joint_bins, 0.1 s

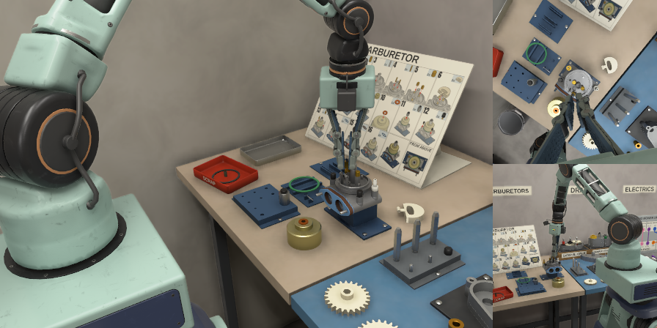R joints 57 43 -31 95 34 47 115, 154 -532 165, 8 -5 -100, -62 -78 -1, 7. Torso joints 435. Base. Camera -539 -2 610, 81 -37 -46, -45 -89 -9

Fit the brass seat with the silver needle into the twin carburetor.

128 128 128 128 128 128 128 15 128 128 128 128
